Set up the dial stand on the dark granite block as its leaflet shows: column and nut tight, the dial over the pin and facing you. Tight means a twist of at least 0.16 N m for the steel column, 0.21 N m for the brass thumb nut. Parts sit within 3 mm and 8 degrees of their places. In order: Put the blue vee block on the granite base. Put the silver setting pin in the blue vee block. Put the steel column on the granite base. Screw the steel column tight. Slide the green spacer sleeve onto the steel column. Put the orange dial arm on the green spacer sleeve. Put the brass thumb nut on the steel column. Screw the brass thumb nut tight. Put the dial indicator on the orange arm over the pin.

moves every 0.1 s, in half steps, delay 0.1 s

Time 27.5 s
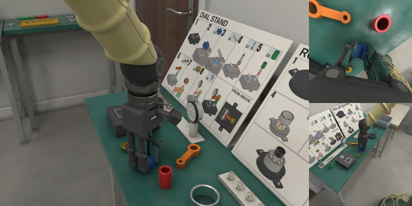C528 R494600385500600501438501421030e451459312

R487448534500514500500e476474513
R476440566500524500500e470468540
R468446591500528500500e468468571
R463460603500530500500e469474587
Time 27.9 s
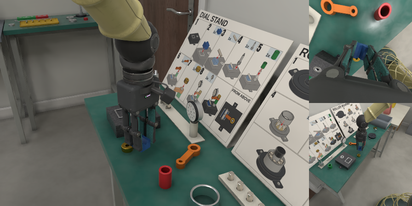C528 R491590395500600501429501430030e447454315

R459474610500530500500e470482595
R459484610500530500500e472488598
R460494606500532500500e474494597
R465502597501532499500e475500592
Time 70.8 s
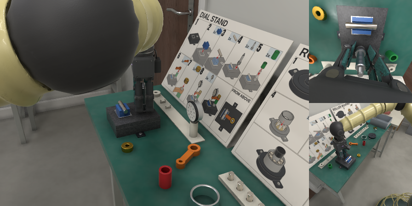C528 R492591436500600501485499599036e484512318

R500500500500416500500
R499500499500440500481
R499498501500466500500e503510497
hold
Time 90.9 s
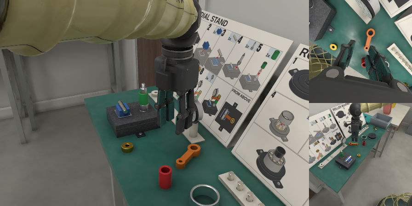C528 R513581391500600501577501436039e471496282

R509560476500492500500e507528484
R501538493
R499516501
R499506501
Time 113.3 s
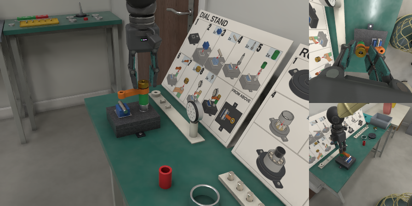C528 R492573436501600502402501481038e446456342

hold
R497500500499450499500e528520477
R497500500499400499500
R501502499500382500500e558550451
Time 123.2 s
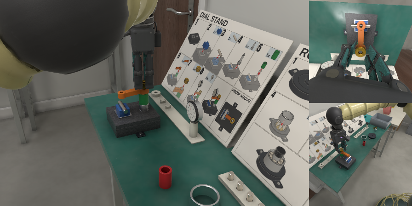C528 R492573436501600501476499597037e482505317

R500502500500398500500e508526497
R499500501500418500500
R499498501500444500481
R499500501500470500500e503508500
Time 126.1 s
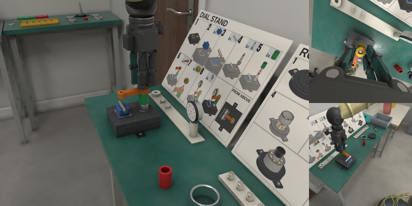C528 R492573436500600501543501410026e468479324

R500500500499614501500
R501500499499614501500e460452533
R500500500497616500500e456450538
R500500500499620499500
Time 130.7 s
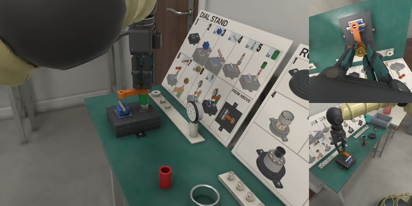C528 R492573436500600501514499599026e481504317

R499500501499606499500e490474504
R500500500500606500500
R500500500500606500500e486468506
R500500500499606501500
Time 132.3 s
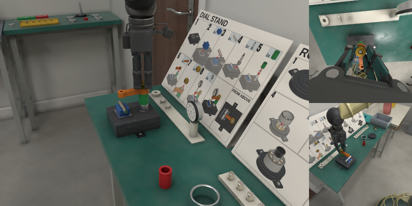C528 R492574436501600501504501400026e465475326

R501498499500542500500
R501498499499542499500e486484512
R500498500499542499500
R501498499500542500500
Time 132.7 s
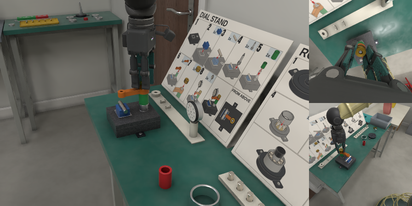C528 R492574436501600501468502405026e463471329

R501498499500542500500
R501498499500542500500e485484513
R501498499499536499500
R500500500500500500500
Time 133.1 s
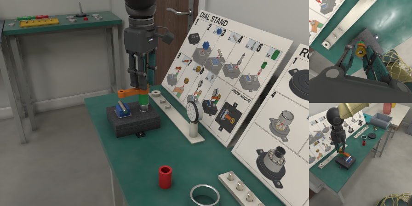C528 R492574436500600502444502417026e459467331

hold
hold
hold
hold
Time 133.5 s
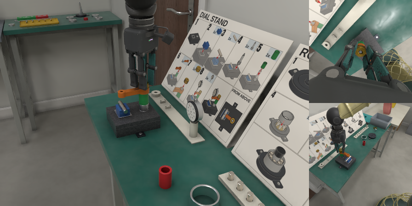C528 R492574436500600502443501418026e459467332

R500500500500500500500
R500500500500510500500
R500500500500520500500
R501500499500522500500
R501500499500518500500e494494503
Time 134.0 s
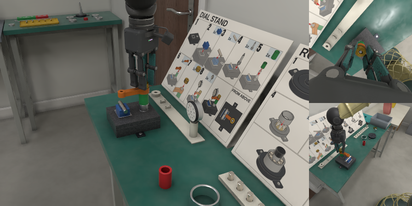C528 R492574437500600502438501421026e458466332

R500500500500516500500
R500500500499512499515
hold
hold
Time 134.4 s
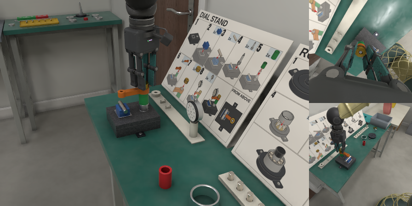C528 R492574436500600502430501429031e457465333

hold
hold
hold
hold
hold
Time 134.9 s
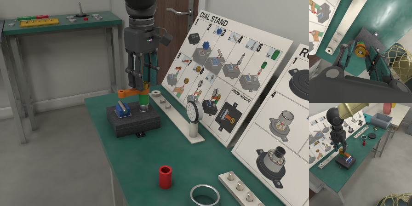C528 R492574436501600501429501429041e457465334

R501482499500500500497
R507466496500504500500e497494483
R535458478500514500500
R570464459500524500500
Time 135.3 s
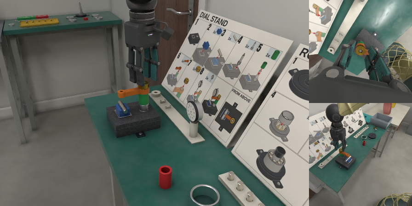C528 R493570436501600501428502430038e456464332

R595476444500528500500e511508466
R606488438500530500500e520520467
R605504437499530501500e521524475
R595514444500528500500e519524485
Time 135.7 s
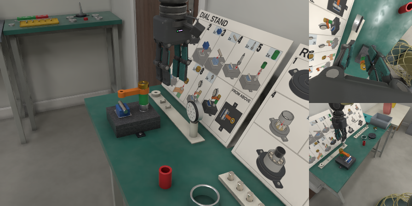C528 R514565423500600502415501448038e458466325

R567522462499522499500e517520494
R538524478499514499500
R514516491
hold
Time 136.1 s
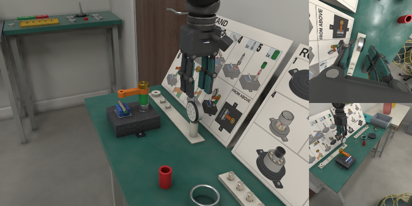C528 R527569416500600501408500460038e462470323

hold
hold
hold
hold
R497516500
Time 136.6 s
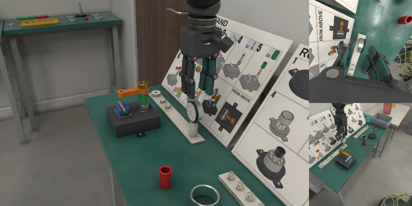C528 R527569415500600501408501460038e462470323

R494536500
R496562502e516520507
R497574500e520528508
R499568499e517526508
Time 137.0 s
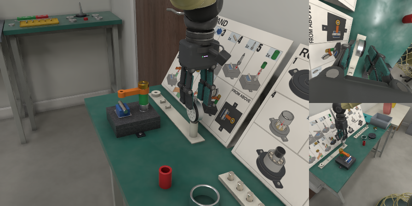C528 R526579415500600501408501460038e464472324

R500544500
R499520501
hold
hold
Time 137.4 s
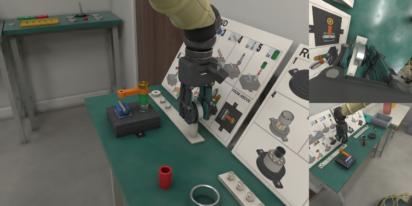C528 R526588415500600501408501460038e466477326

R499498499500500500477
hold
hold
hold
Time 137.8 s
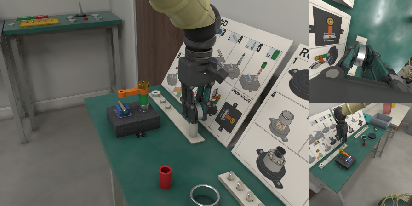C528 R526587415500600501408501460021e466476326

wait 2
R499482501500500500490
R499460501
R499430501e486476486
R499410501e481472482
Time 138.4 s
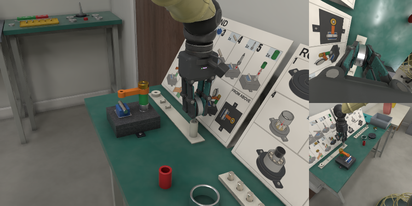C528 R526582415500600501408501460021e465475325

R496394502e473464485
R485390505e467460488
R461392512e460454490
R435402521e455448493
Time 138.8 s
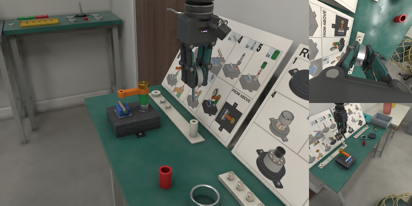C528 R524560416501600502408501460021e459467322

R406432529e453450497
R388464534e452452501
R381496535e456460508
R381518535e465468514
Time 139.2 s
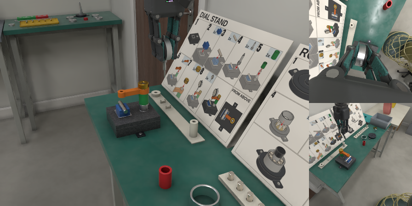C528 R506548421501600501408502460021e449456321

R386538532e472476520
R400548529e479484525
R431546520501498501500
R462536511
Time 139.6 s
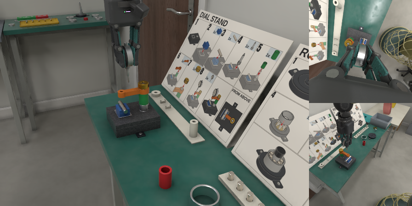C528 R480556429501600501408501460021e442450325

R485520505
hold
hold
hold
R501508501497502503500
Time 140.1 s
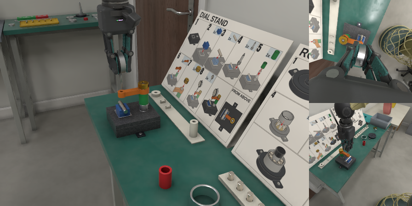C528 R477560430501600501409501459021e442450327

R501518501496504504500
R500528503
R499530501e514512508
R499526499e513510504
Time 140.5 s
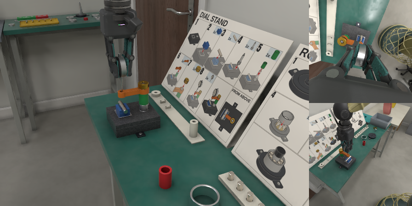C528 R478563430498600500408498461021e443451330

R499522499
R497520500
R500520500
R500518500
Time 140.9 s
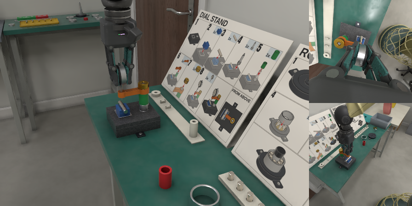C528 R477568430498600500408498461021e445453331

R500516500
R500508500
hold
hold
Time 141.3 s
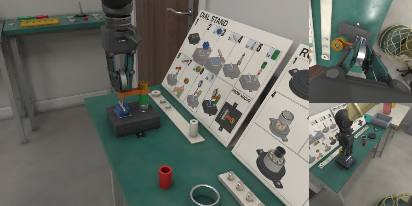C528 R477572430498600500408498461021e446454332

R499500501500500500513
hold
hold
hold
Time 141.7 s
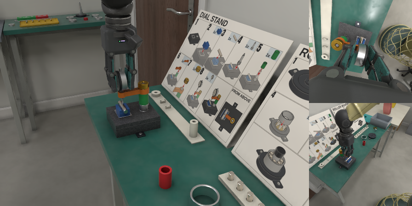C528 R477572430498600500408498461034e446454332

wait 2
R496482499500500500540
R490460496500500500540e487488479
R479426491500500500540e474476464
R471404486501500499534e459464456
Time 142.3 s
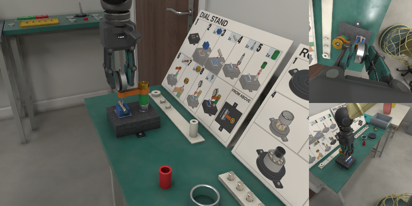C528 R476568430499600500408499461046e444452331

R464392485e452458454
R460396487e452462457
R469424489499500499500e464474468
R480458492
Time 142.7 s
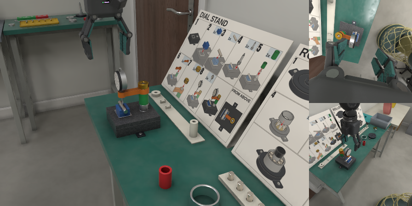C528 R469547427500600501408500461079e435444321

R490484496
hold
R500500500500500500500
R500500500
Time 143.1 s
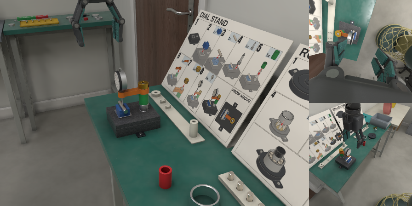C528 R466541425500600500408500461079e432442318

hold
hold
hold
hold
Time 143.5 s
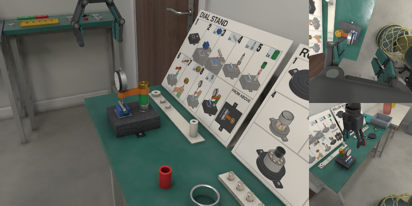C528 R466541425500600501408501461079e432442318

hold
hold
hold
hold
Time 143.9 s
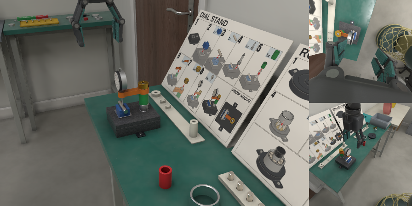C528 R466541425500600501408501461079e432442318

done
